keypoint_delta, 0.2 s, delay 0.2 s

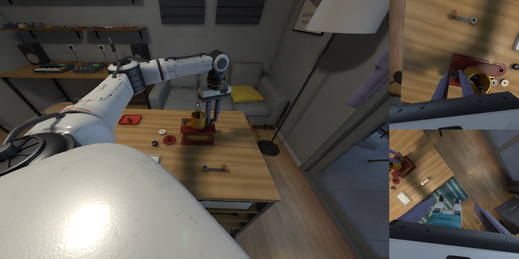R 247 73 92, 0 100 0, 68 0 -73, 128. L 82 384 499, 0 100 0, -94 0 -34, 30. Base. Head 47 42. Camera 508, 0 67 74, 100 0 0

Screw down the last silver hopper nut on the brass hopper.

L500500499534500470467500533 B500500500
